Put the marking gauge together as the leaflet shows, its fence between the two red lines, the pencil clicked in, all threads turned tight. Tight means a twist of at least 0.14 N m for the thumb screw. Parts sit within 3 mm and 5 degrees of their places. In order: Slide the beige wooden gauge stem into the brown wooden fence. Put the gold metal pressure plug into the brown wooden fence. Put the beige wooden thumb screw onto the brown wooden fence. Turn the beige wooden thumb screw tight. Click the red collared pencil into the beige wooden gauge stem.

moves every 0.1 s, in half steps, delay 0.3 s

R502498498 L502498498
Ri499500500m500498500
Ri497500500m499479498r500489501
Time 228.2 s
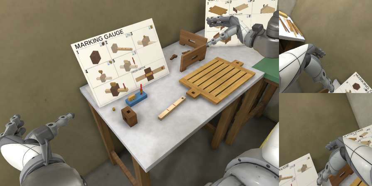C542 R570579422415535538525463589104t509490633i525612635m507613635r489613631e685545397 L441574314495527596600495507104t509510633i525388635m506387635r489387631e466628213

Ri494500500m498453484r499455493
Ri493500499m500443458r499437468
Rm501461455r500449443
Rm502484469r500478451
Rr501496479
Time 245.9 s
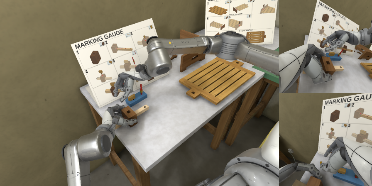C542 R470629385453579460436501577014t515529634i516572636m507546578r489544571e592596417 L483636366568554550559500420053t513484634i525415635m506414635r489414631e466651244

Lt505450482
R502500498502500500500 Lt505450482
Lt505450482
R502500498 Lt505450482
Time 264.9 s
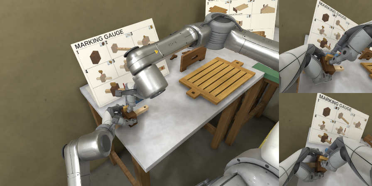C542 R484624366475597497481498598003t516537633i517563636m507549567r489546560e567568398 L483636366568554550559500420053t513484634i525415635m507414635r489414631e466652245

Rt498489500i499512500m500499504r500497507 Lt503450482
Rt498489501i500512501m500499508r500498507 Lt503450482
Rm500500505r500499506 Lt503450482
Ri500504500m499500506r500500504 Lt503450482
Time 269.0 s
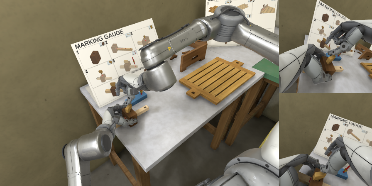C542 R479621375461592502447476581021t515527633i516581635m506547580r489543571e580565408 L483636366568554550559500420053t513484634i525415635m507414635r489414631e466652244

R492502464t499490501 Lt502450482
R477500469t498490501 Lt502449482
R468500484t499494501 Lt502450482
R467498500t500499501 Lt502450482
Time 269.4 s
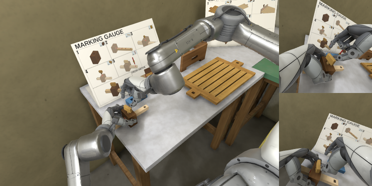C542 R482621370461592502447476581022t515525633i516581635m506547580r489543571e577566406 L482635365568554550559500420053t513484634i525415635m507414635r489414631e466652244

R472498517t501502500 Lt502450482
R485498528t501505500 Lt502450482
R498500534t501507500 Lt502450482
R512498533t502508500 Lt502450482
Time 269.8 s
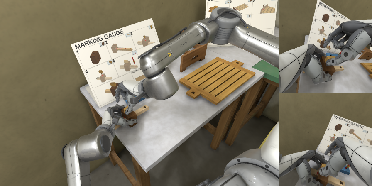C542 R476622368462592502446476581034t512513635i516581635m506547580r489543571e573566403 L483636366568554550559500420053t513484634i525415635m507414635r489414631e466652245

R525500529t502508499 Lt502450482
R536500517t501506499 Lt502450482
R539502499 Lt502450482
R532502482500488498500 Lt502449482
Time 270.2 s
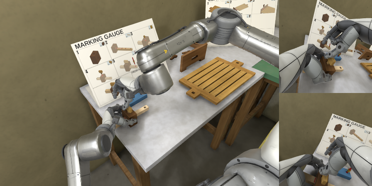C542 R475621374461592502447476581027t514520635i516581635m506547580r489543571e577566406 L483635366568554550559500420053t513484634i525415635m507414635r489414631e466652245

R518502469500474498500t499494501 Lt502450482
R505502464502464498500t499492501 Lt502450482
R494500464503460496500t498490501 Lt502449482
R487498469501462496500t498489501 Lt502449482i498529493
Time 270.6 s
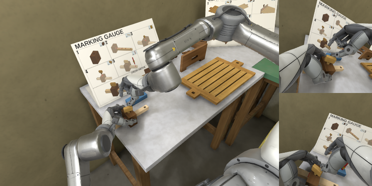C542 R481622373462592500442476578019t515529633i516581635m506547580r489543571e582566409 L483636366568554550559500420053t513484634i525415635m507414635r489414631e466652244

R486498479500464498500 Lt502449482
R492498488500472500500 Lt502449482
Rt500501500 Lt502449482
Rt501503500 Lt502449482
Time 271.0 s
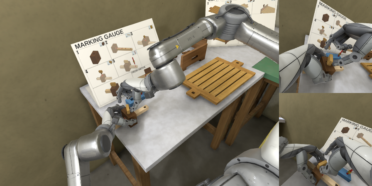C542 R480622366466594492422477559031t513517634i516581635m506547580r489543571e584566411 L483636366568554550559500420053t513484634i526415635m507414635r489414631e466652244

Rt501504500 Lt502449482
Rt500501500 Lt502449482
R502500500500494500500i500497500 Lt502449482
R504502501500484500500i500496500 Lt502449482m499516497
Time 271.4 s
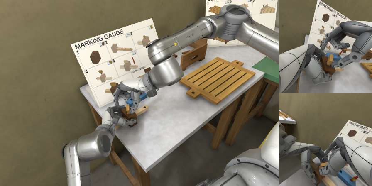C542 R479622365467594489417477551032t513516634i516581635m506547580r489543571e585567412 L483636366568554550560500420053t513484634i526415635m507414635r489414631e466652244

R507504503500476498500i500496500 Lt502449482
R509504504500470498500i499496500 Lt502449482
R510502502500466498500i499496500 Lt502449482
R509502504500466498500i500495500 Lt502449482
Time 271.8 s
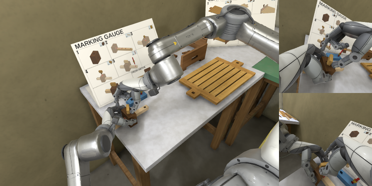C542 R480623365470594485411477540030t513516634i517577635m506547580r489543571e588568413 L483636366568554550560500420053t513484634i526415635m507414636r489414631e466652244

R510504502500466498500i500495500 Lt502449482
R507504503500466498500i500495500 Lt502449482
R507502503500470500500i500495500 Lt502449482
R508502501498474500500i500495500 Lt502449482
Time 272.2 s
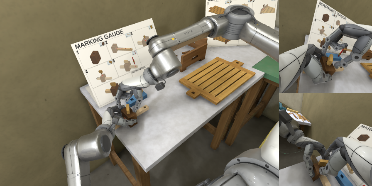C542 R482624366475595480404479519027t513516634i516573635m506547580r489543571e592570416 L483636366568554550560500420053t513484634i526415635m507414636r489414631e466652244

R506502501498482500500i500495500 Lt502449482
Ri500494500 Lt502449482
Ri501494500 Lt502449482
Ri501494500 Lt502449482
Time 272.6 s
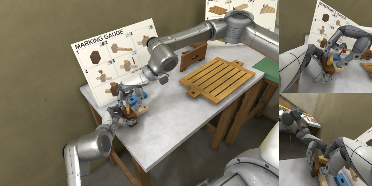C542 R483624366480595476402479501024t513517634i517567636m506547580r489543571e594576418 L483636366568554550560500420053t513484634i526415635m507414636r489414631e466652244

Ri501494500 Lt502449482
Rt501509499i501493498 Lt502449482
Rt502526495i504479490m500500498r500500498 Lt502449482
Rt504541487i507465478m501500496r500500497 Lt502449482
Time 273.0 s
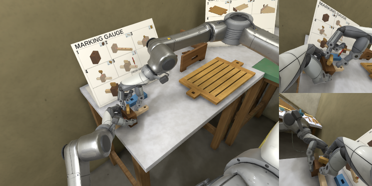C542 R483624366480595475402479500021t513517634i517562637m506547580r489543571e594576418 L483636366568554550560500420053t513484634i526415635m507414636r489414631e466652244

R505498497500506500500t505542481i508459470r500500497 Lt502449482
R505498497500514500500t503534483i505462472m500500497r500500497 Lt502449482
R507498497500524500500t504537482i508458471m500500497r500500497 Lt502449482
R507498497500534500500t504536483i509458471m500500497r500500497 Lt502449482
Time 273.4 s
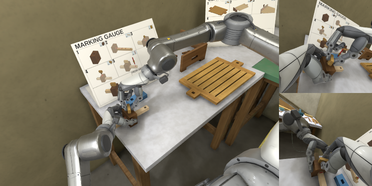C542 R482625366479595476402479502001t516534632i519555634m507547576r489543568e594575418 L483636366568554550559500420053t513484634i526415635m507414636r489414631e466652245

R507498495502538500500t503535483i509457470m500500497r500501497 Lt502449482
R507498497502538498500t503533483i510455468m500500497r500501497 Lt502449482
R505498497500538498500t503533483m500500497r500501497 Lt502449482
R505496497500538500500t502533484m500500497 Lt502449482
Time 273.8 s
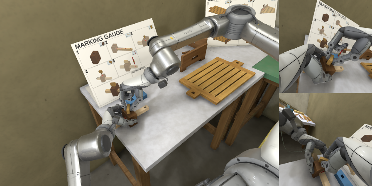C542 R483625366474595481405479523000t517537631i518558635m507547573r489544564e592567416 L483636366568554550559500420053t513484634i526415635m507414636r489414631e466652244

R505496497502538500500t502533484m500501497r500501498 Lt502449482
R505498495502540500500t502533484 Lt502449482
R505498495502540500500t502533484r500502499 Lt502449482
R505496495502538500500t502533484 Lt502449482
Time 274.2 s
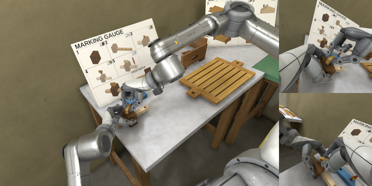C542 R483625366470595488415479548000t516536631i518558635m507548569r489545561e587564412 L483636366568554550559500420053t513484634i526415635m507414636r489414631e466652244

R505496495502538498500t501533483 Lt502449482
R505498495500540498500t501533483i510454467 Lt502449482
R503498494500540500500t501533483e456500465 Lt502449482
R503496494502538500500t501533484 Lt502449482
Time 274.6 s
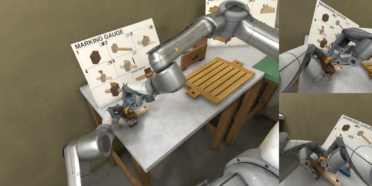C542 R483625366468595497432479570000t516537631i518558635m507548568r489547560e580562407 L483636366568554550559500419053t513484634i526415635m507414636r489414631e466652244

R503496494502540500500t500533484 Lt503449482
R503496494500540500500t500533484 Lt503449482
R503496494500536500500t500533484 Lt503449482
R503496496502530500500t500532484 Lt503449482
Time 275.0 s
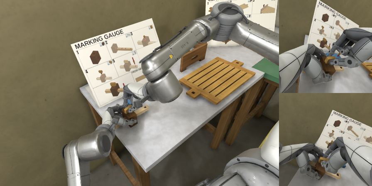C542 R483625366469595506454479586000t517537631i519558635m507548568r489547560e571562400 L483636366568554550559500419053t513484634i526415635m507414636r489414631e466652244

R503498496502520500500t500532484 Lt503449482
Rt499533484 Lt503449482
R503496496500504500500t499532484 Lt503449482
Rt499532484 Lt503449482
